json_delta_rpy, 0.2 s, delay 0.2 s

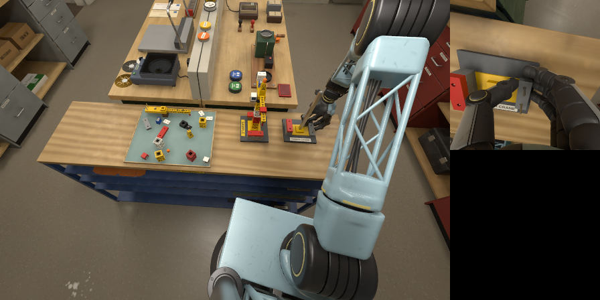R 744 -54 862, -2 4 -100, 32 -95 -4, 27, tips 0 -25 175, 30 4 175, 0 25 178, -30 21 178. Base. Camera 3 221 1701, 47 13 -87, 28 -96 0

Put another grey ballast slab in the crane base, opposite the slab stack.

{"arm": {"grip": 0.30, "thumb": {"thumb_x": 0.0, "thumb_y": -5.2, "thumb_z": 0.4}, "index": {"index_x": 0.0, "index_y": 11.8, "index_z": 1.0}, "middle": {"middle_x": 0.0, "middle_y": 0.3, "middle_z": 0.1}, "ring": {"ring_x": 0.0, "ring_y": 1.0, "ring_z": 0.0}}}
